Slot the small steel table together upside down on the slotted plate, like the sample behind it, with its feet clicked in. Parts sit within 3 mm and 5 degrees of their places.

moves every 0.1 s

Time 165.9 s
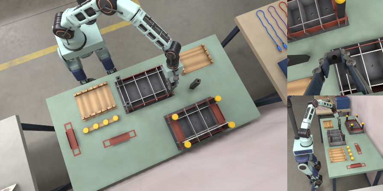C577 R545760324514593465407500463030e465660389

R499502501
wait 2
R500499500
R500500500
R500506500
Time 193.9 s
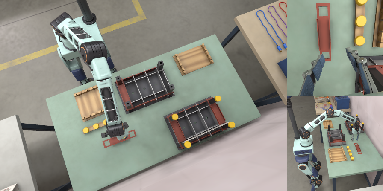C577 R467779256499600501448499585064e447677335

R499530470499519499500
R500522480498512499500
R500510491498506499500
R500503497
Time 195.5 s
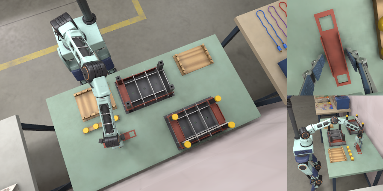C577 R460801245500600500466500594064e443696324

R500500500500500500460
R499500500500500500460
R500500500500500500460
R500499500500500500490
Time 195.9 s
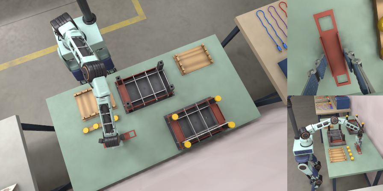C577 R460801245500600500466500594048e443696324

R500499500500500500490
R500499500500500500490
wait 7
R500498500
hold
hold
hold
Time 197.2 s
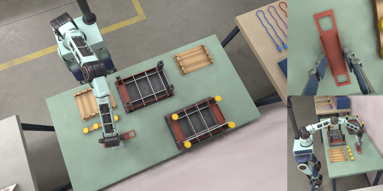C577 R460801245500600500466500594047e443696324

R500490500
R501479502
R507467510500496500500
R515459520500491500500
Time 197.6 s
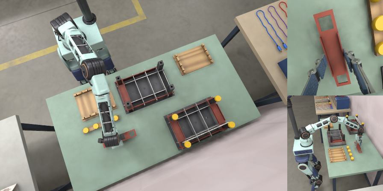C577 R461793246500600500464500593047e443690326

R523458530500486501500
R528461537500483501500
R531465542501481500500e513466534
R532469544501481500500
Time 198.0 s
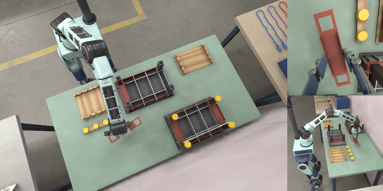C577 R473776261500600499442501582047e449673340

R533472545501480501500
R534474545501480501500
R535475546501479500500
R535477547501479500500
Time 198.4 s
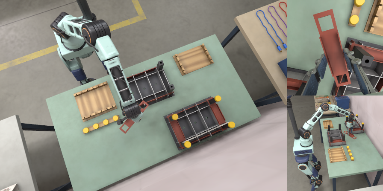C577 R488765280500600500420500560047e452662354

R535479547501479500500
R534480546501479500500
R535481547501479500500
R536483548500479500500
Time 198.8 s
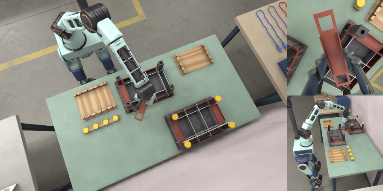C577 R504756301500600500405500532047e453655365

R537485548500479499500
R536486548501478500500
R535488547501478500500
R536492548501478499500
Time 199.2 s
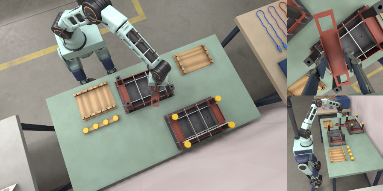C577 R520750322499600500400499499047e455653374

R536496548500478499500
R535501546500480500500e515511517
R528510536501484500500
R519519525501489500500
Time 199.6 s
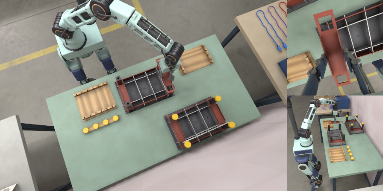C577 R535752341499600500405499469047e461658381

R509521512500494499500
R503519504
R500511500
hold
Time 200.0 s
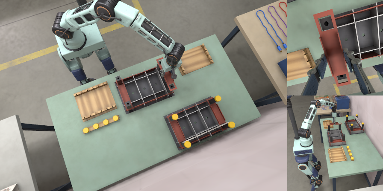C577 R538760344500600500407500464047e463661381

R500498500
hold
hold
R500500499
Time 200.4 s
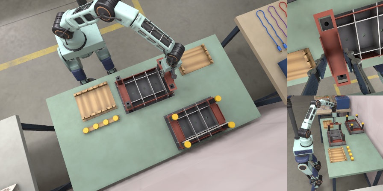C577 R538760344500600500407500464047e463660381

R500502499500500501500
R500504499
R500505500
R500506500
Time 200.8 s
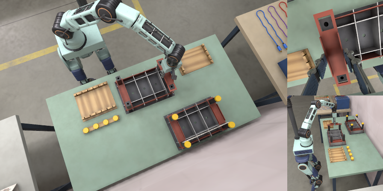C577 R538762344499600500407499464047e464662381

R500505500
R500503500
hold
hold
hold
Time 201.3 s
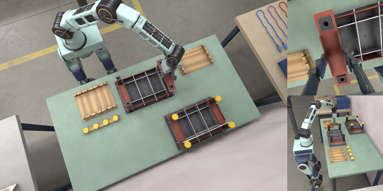C577 R538763344499600501407499464047e465662381

R500507500
R499517500
R499525500
R500527500
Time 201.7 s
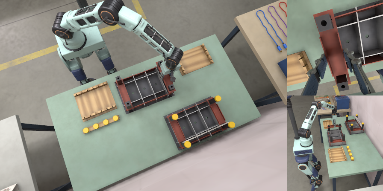C577 R538772344499600500407499464047e466665380

R500528500
R500526500
R500522500
R500518500
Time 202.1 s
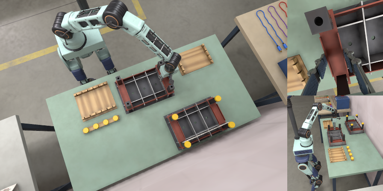C577 R538783344499600501407499464047e469670379

R500512500
R500508500
R500504500
R500502500
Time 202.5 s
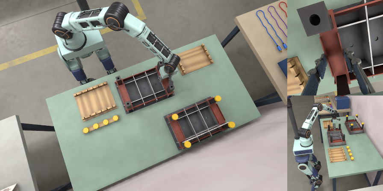C577 R538787344499600501407499464047e471672378

hold
R500500500
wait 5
R500500500
hold
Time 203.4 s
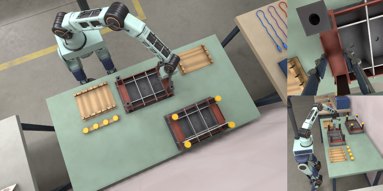C577 R538787344499600500407499464047e471672378

hold
R499500500500500500517
hold
hold
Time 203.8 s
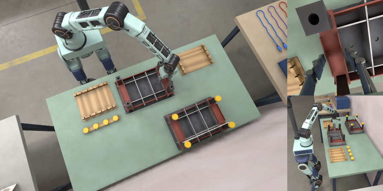C577 R538787344500600500407500464064e471672379

R500501500
R500499500
R500491500
R499481500500500500490
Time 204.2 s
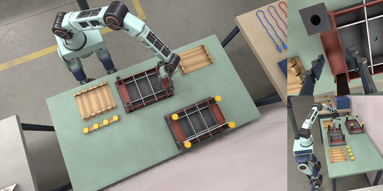C577 R538784344499600500407500464064e470671379

R495472498
R488467494
R473471485
R458480478
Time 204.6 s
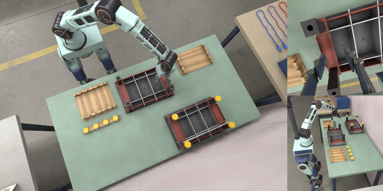C577 R529772339500600500407500464054e464662379

R449489475
R445496475e474475494
R442501475
R442504477
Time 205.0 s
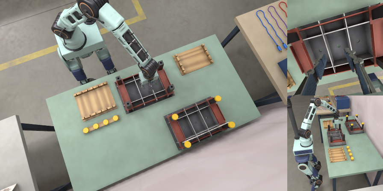C577 R504771329500600500407500464054e451650375

R442506476
R443508475
R444510474
R445511473
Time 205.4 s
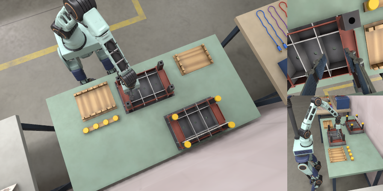C577 R479775318500600500407500464054e441644369

R446511469
R449512466499500500500
R452513463
R455514460
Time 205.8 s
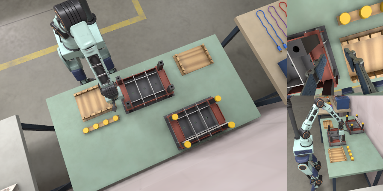C577 R456780303500600500407500464054e433644359

R460514455
R465514452e494518467
R470514451e495521468
R476512454
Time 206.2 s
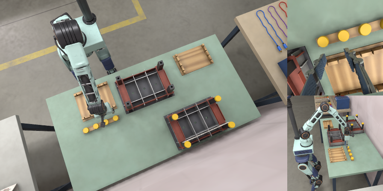C577 R441786282500600501407500464054e429652344

R483509464
R491506476
R497502489
R499500497
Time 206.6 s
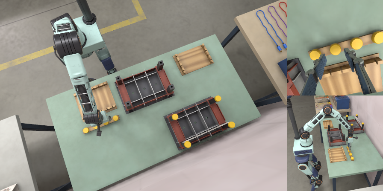C577 R437788273500600500407500464054e427658336

hold
hold
R500509498
R500518496
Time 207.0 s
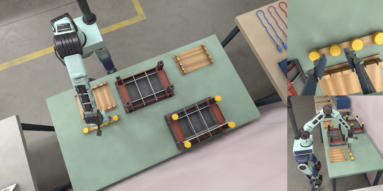C577 R437791273500600500407500464054e427659336

R500521496
R500519498
R499512500
hold
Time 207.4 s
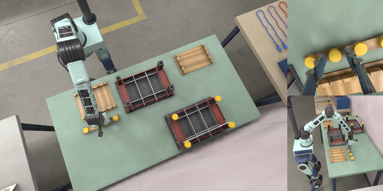C577 R437798272500600500407500464054e428663332

hold
R500499500500500500460
R500500500500500500460
R500500500500500500460
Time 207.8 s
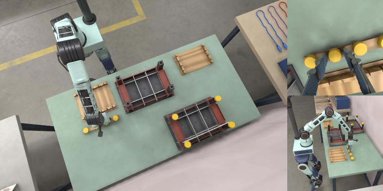C577 R437798272500600500407500464043e428663332

R500500500500500500460
R500500500500500500462
hold
hold
hold
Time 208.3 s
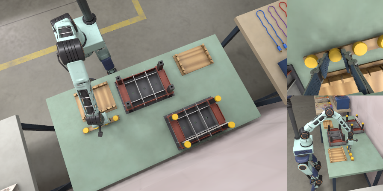C577 R437798272500600500407500464037e428663332

R500491500
R501479501
R504465502
R509455505
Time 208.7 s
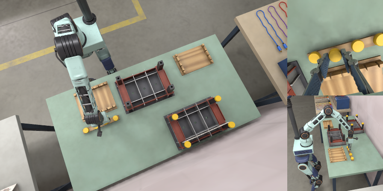C577 R438789272500600499407500464036e427658336

R520450510
R531451515
R539457519
R543463521
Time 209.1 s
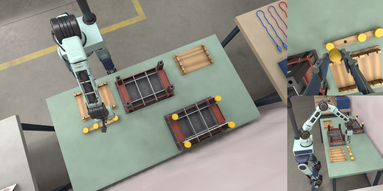C577 R450768278500600499407500464037e429648349

R546469523
R549473524
R551475525
R551479525e516500517
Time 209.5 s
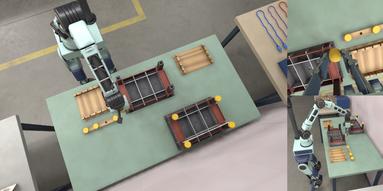C577 R471755288499600499407499464037e434645358

R553481526e518503515
R554484527e518505513
R553487526e519508510
R554488526e521511509
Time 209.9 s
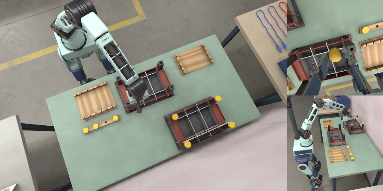C577 R495747299499600499407499464037e442647364

R555490527e523514508
R555493527e524517507
R555496527e526521505
R555500527e527526504
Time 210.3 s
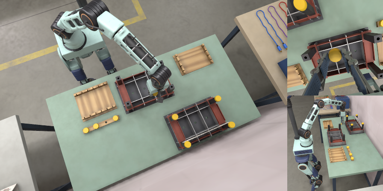C577 R520744311499600499407499464036e454655366

R554505526e529532503
R552510525
R542518520
R530524514
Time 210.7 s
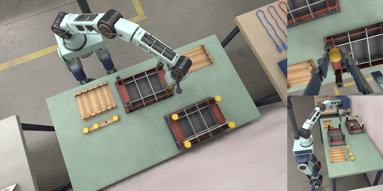C577 R541748322499600499407499464037e466672367

R516525507
R505520501
R500511500
hold
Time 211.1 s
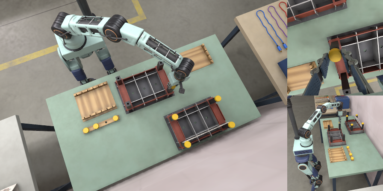C577 R546757324500600499407499464037e469677367

R500500500
hold
hold
R499502500
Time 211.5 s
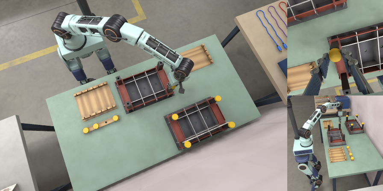C577 R546757324500600499407500464037e469677367

R499503500
R500505500
R500506500
R500508500
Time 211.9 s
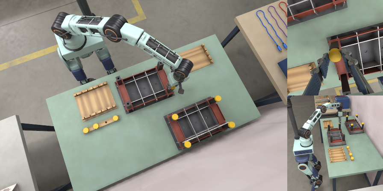C577 R545760324500600499407500464037e470677367

R500508500
R500509500
R500509500
R500510500
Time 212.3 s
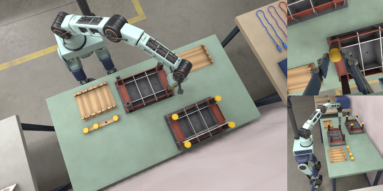C577 R545762324500600499407500464037e470678367

R500513500
hold
hold
hold
R500506499
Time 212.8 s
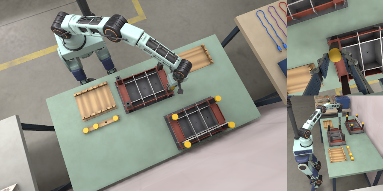C577 R545762324500600499407500464037e470678367

R500501499501500500517
R500500500
hold
hold
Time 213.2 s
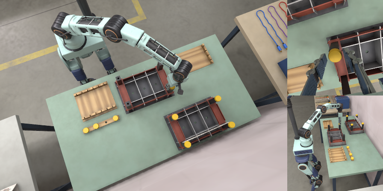C577 R545762324500600500407500464054e470677367

R500498500
R500490499
R499481499
R494473496
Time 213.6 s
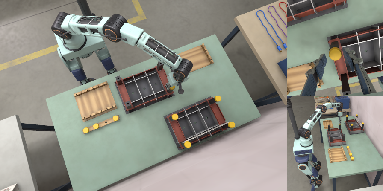C577 R545758324500600500407500464054e469676367

R486472491
R473480480
R462492471
R456503464
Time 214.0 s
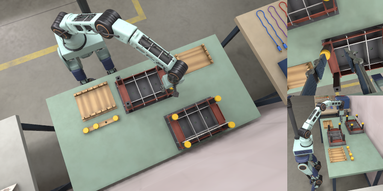C577 R534749316501600500407500464054e462666365

R454510461
R454516460
R455519460e486494485
R455521462
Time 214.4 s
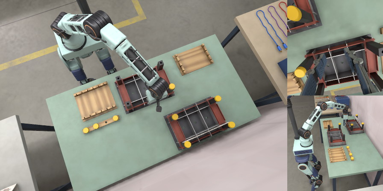C577 R514756298501600500407501464054e454660358

R455523464
R453525466
R452526470
R450527476
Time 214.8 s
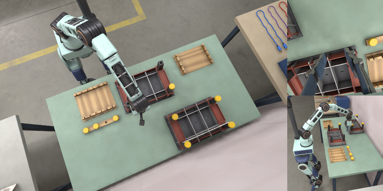C577 R493767284501600500407501464054e447660350

R448528481
R447528487
R446529493
R448528499
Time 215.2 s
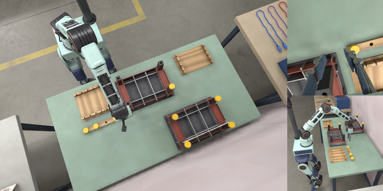C577 R469780278501600500407501464054e439659343

R453525504
R465518506
R477512505
R489506503
